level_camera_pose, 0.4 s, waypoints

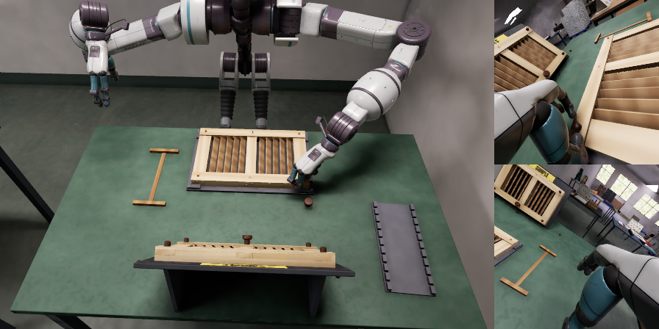R -499 776 1013, 0 100 0, -4 0 -100, 119, tips 21 -14 152, 30 130 154, 6 130 155. L 205 1015 777, -4 100 -3, 79 4 61, 19, tips 24 -30 133, 27 -83 135, 9 -55 88. Base. Camera 1055, 0 76 65, 100 0 0
R375694503500600500496500400119t500500500i500500500m500500500 L551754444496600497579504561019t500500500i500500500m500500500 B500500500

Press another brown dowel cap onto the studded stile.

L551738445496600497579505561015t500496500i499501500m500500505
